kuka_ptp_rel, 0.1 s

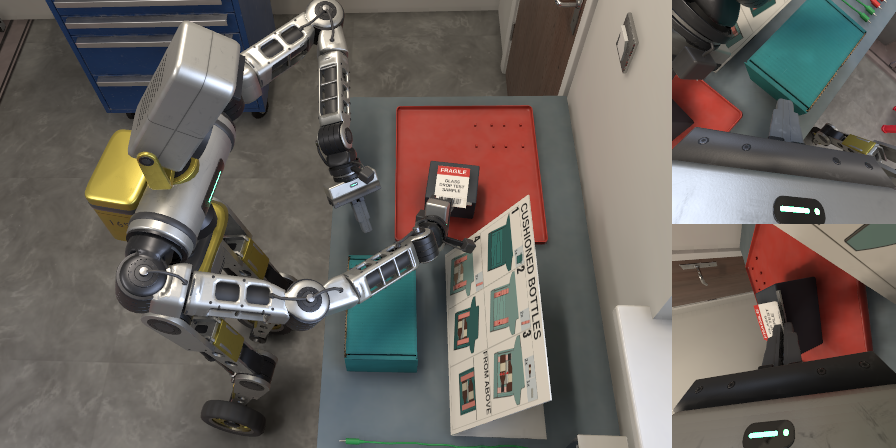R joints 68 -8 -86 42 -60 32 23, 552 217 93, 18 85 -50, 2 -51 -86, 3. L joints 94 59 -109 135 -123 43 38, 384 95 148, 40 -50 -77, -78 -62 0, 0. Torso joints 445. Base. Camera 587 -654 1438, -18 49 -85, 97 23 -7

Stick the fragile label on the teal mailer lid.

R: PTP_REL {A1 0.05, A2 0.01, A3 -0.08, A4 0.04, A5 -0.08, A6 -0.07, A7 0.05}
R: GRIP(4.4)
L: PTP_REL {A1 0.00, A2 0.00, A3 -0.01, A4 -0.05, A5 0.05, A6 -0.03, A7 -0.06}
